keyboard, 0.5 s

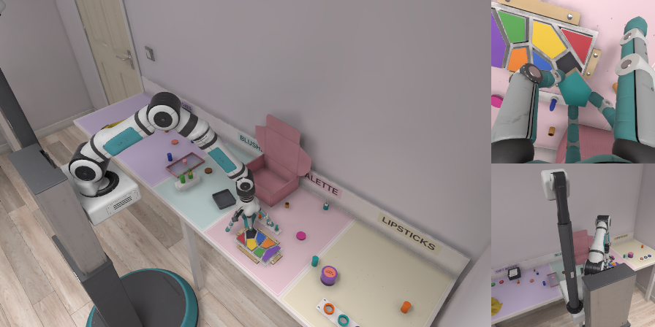R -10 1139 956, 6 100 0, -8 0 100, 49, tips 0 -32 146, 98 -32 141, 19 27 147, -19 27 146, -91 -30 145. Base. Camera 1213, -2 65 76, 100 2 0

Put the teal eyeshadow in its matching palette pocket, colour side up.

> d8 f33 s13 e1 j3 x14
